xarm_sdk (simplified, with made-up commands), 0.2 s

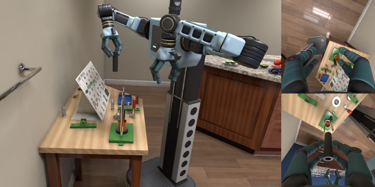R 363 -82 1194, -4 39 -92, -100 -8 1, 18, tips 19 -17 131, 19 17 131, -19 18 131, -19 -19 132. L 303 278 1166, -1 1 -100, 98 -18 -1, 54, tips 18 35 131, 19 -35 131, -19 -36 131, -19 35 131. Base. Camera 868 944 1455, -52 -76 -39, -84 54 6
right.set_servo_cartesian([363.3, -82.4, 1193.6, 179.5, 23.2, -85.6])
right.set_gripper_position(137)
right.move_thumb(19.1, -17.4, 131.0)
right.move_index(18.6, 16.7, 130.8)
right.move_middle(-18.6, 18.2, 131.4)
right.move_ring(-18.6, -18.9, 131.7)
left.set_servo_cartesian([303.3, 278.1, 1166.0, -179.5, -0.2, 79.5])
left.set_gripper_position(411)
left.move_thumb(18.4, 35.2, 131.1)
left.move_index(18.6, -35.0, 131.0)
left.move_middle(-18.6, -35.6, 130.9)
left.move_ring(-18.6, 35.0, 131.0)
base.move(0.0, 0.0, 0.0)

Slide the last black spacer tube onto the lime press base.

right.set_servo_cartesian([380.3, -6.9, 1192.2, 179.8, 24.3, -78.4])
right.set_gripper_position(138)
right.move_thumb(19.0, -17.5, 131.1)
right.move_index(18.6, 17.0, 130.9)
right.move_middle(-18.6, 2.4, 125.6)
right.move_ring(-18.6, 0.1, 124.7)
left.set_servo_cartesian([303.3, 278.3, 1165.9, -179.5, -0.1, 79.5])
left.move_index(18.6, -35.0, 131.1)
left.move_middle(-18.6, -35.0, 131.1)
left.move_ring(-18.6, 34.9, 130.8)
